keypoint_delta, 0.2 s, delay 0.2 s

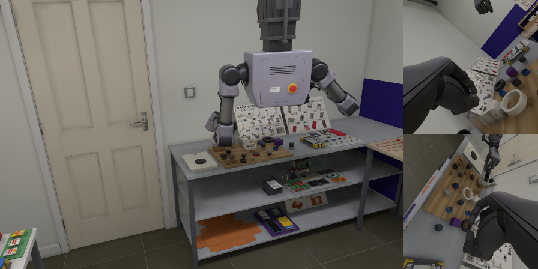R 659 503 1966, 21 91 37, -97 22 -1, 4, tips 15 33 109, 22 60 110, 5 44 74, -11 40 66, -27 37 59. L 193 659 1966, 38 74 55, -67 63 -38, 5, tips 15 -36 124, 21 -56 125, 5 -56 125, -12 -43 55, -28 -40 51. Base. Camera 1639, -2 33 94, 100 5 0

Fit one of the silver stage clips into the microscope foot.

R500500500505499500496501500t500499500i500501500m500500500r500500500l500500500 L458521494454526471435539484t500490497i500505498m500505498r500501501l500500500 B500500500
